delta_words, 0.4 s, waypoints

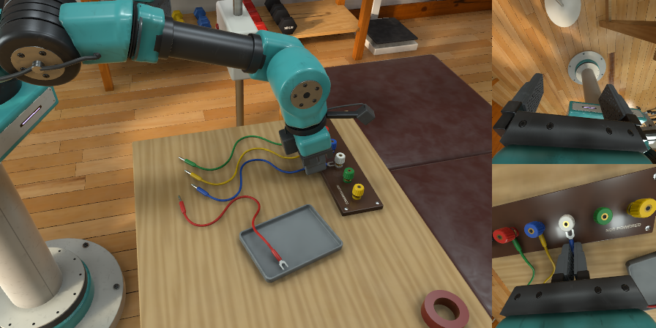R 123 538 580, 23 97 5, 21 0 -98, 5. L -212 425 929, 0 100 0, -23 0 -97, 94. Camera 562, 0 68 73, 100 1 0

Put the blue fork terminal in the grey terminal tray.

R left 13 up 33 near 21 cw 5 tipleft 2 close 5 L right 0
